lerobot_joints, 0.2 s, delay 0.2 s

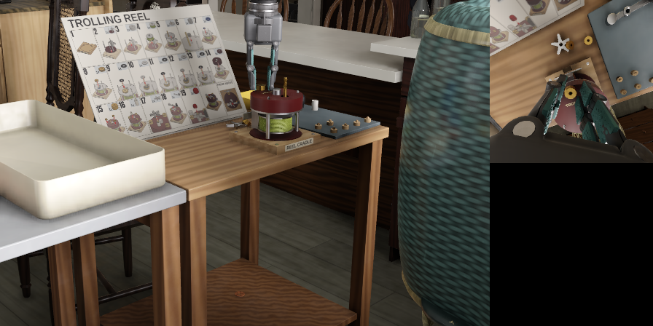R joints 157 11 23 114 -25 -50 81, 638 -102 131, 1 0 -100, -72 -69 -1, 27. Torso joints 438. Camera -363 1101 473, 62 -71 -33, -75 -66 1
{"j1.pos": 156.7, "j2.pos": 11.2, "j3.pos": 23.2, "j4.pos": 114.4, "j5.pos": -25.1, "j6.pos": -49.7, "j7.pos": 80.8, "grip.pos": 24, "t1.pos": 438.2}

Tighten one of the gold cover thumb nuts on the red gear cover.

{"j1.pos": 150.5, "j2.pos": 22.0, "j3.pos": 34.0, "j4.pos": 114.6, "j5.pos": -41.0, "j6.pos": -56.8, "j7.pos": 39.7, "grip.pos": 24, "t1.pos": 438.7}
